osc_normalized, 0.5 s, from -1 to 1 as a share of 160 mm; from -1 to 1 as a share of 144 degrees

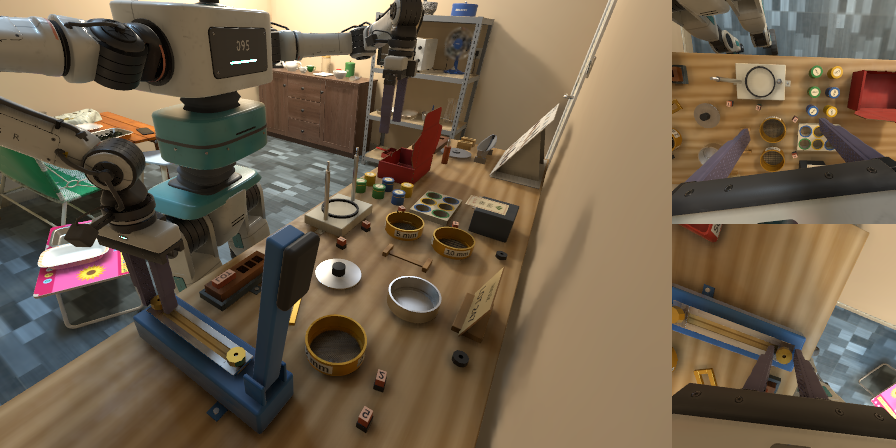R 223 -408 81, 0 0 -100, -100 -4 0, 37. L 458 224 296, 0 0 -100, 0 100 0, 128. Base. Camera 662 -696 524, -30 80 -52, 92 38 5

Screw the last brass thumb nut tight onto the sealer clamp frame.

[-0.002, 0.000, -0.001, -0.001, 0.001, 0.417, 0.43, 0.000, 0.000, 0.000, 0.000, 0.000, 0.000, -1.00, 0.000, 0.000, 0.000]
